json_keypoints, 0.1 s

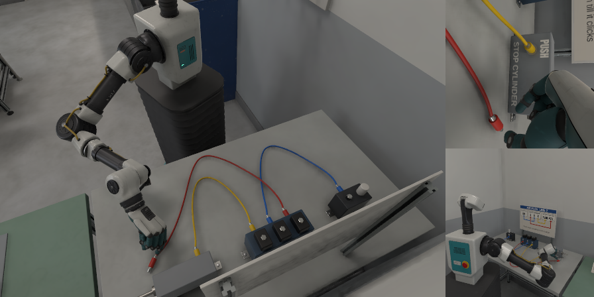R 498 -531 917, 33 -55 -76, 88 46 4, 16, tips 15 25 125, 15 68 125, 7 44 74, -10 40 66, -21 39 59. Base. Camera 822 -509 1700, -45 40 -80, 70 72 -3
{"arm": {"points": [458.6, -464.1, 1008.6, 482.3, -538.9, 916.1, 513.9, -522.3, 917.7], "thumb": [15.2, 25.3, 124.6], "index": [15.0, 68.4, 125.2], "middle": [6.6, 43.5, 73.8], "ring": [-9.9, 40.1, 66.0], "little": [-21.3, 39.4, 59.4]}, "base": [0.0, 0.0, 0.000]}

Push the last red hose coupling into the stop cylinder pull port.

{"arm": {"points": [457.5, -464.5, 1008.4, 481.5, -538.6, 915.4, 512.8, -522.7, 917.4], "thumb": [14.9, 25.4, 124.2], "index": [15.1, 68.5, 125.5], "middle": [6.6, 43.5, 73.9], "ring": [-9.9, 40.1, 65.3], "little": [-20.9, 39.1, 58.7]}, "base": [0.0, -0.1, 0.000]}
